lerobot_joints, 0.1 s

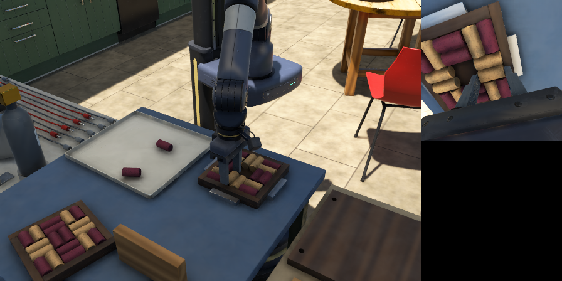R joints 50 56 69 0 55 -66, 411 -416 42, 0 0 -100, 27 -96 0, 47. Torso joints 540. Base. Camera 1019 -954 692, -65 51 -56, 63 77 -3
{"j1.pos": 49.9, "j2.pos": 56.1, "j3.pos": 68.8, "j4.pos": 0.1, "j5.pos": 55.3, "j6.pos": -65.6, "grip.pos": 43, "t1.pos": 539.6, "forward.pos": 0.0, "left.pos": 0.0, "turn_left.pos": 0.0}

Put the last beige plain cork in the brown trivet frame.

{"j1.pos": 49.9, "j2.pos": 56.6, "j3.pos": 68.7, "j4.pos": 0.1, "j5.pos": 54.8, "j6.pos": -65.6, "grip.pos": 38, "t1.pos": 539.7, "forward.pos": 0.0, "left.pos": 0.0, "turn_left.pos": 0.0}
